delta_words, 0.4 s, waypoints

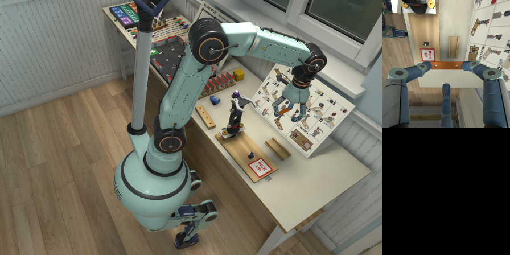R 391 721 715, 0 100 1, 100 0 3, 60, tips 0 -41 146, 35 21 146, -28 16 145. Base. Camera 1734, 1 75 66, 100 -2 0

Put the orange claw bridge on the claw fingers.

R left 125 up 36 away 57 tipaway 1 ccw 1 close 15t500506499i494492498m500500500 B500500500
